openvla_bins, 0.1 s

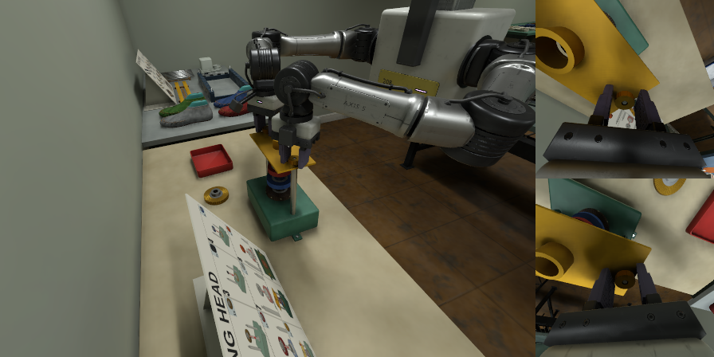R -2 -145 737, 4 80 60, -79 -34 50, 36. L 63 -48 601, 3 80 60, 85 29 -44, 36. Base. Camera 572, -4 -80 -60

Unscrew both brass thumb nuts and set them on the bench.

128 128 128 130 164 155 99 128 128 128 130 164 155 97 128 128 128
